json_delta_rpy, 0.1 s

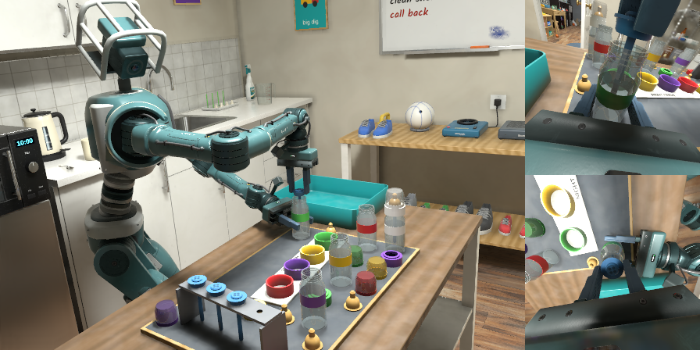R 478 -272 964, 0 0 -100, -70 72 0, 37. L 480 -281 859, 46 -86 -20, -88 -47 1, 51. Base. Camera 50 -1553 1421, 23 93 -29, 96 -26 -8

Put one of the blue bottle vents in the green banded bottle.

{"right": {"position": {"x": 0.1, "y": 0.1, "z": -4.7}, "grip": 0.32}, "left": {"grip": 0.42}}
